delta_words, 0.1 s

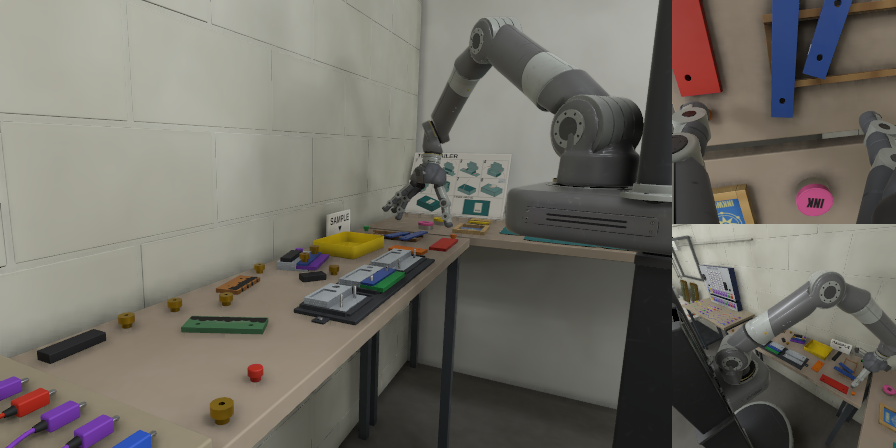R 287 220 1454, -13 98 -13, -81 -3 59, 152, tips 0 -88 178, 30 125 157, 0 88 179, -30 124 157. Base. Camera 1085, 0 17 99, 100 -1 0

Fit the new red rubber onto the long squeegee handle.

R open 1t500495498i500500500m500503499r500499501 B500500500
